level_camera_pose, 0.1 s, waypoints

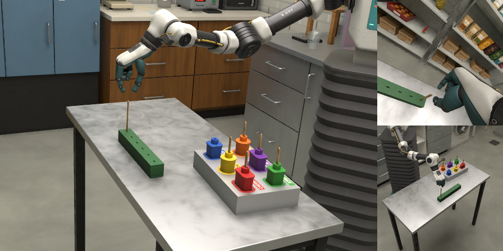R -149 456 1456, -2 100 -1, -95 -3 -32, 11, tips 15 28 124, 16 65 126, 6 44 74, -9 40 65, -21 39 60. Base. Camera 641, 3 36 93, 100 -7 0
R463614614498600499405497468011t500500500i500500500m500500500r500500500l500500500 B500500500

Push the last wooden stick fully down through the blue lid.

R462617614497600499405497468011t501501500m500499499r500500499
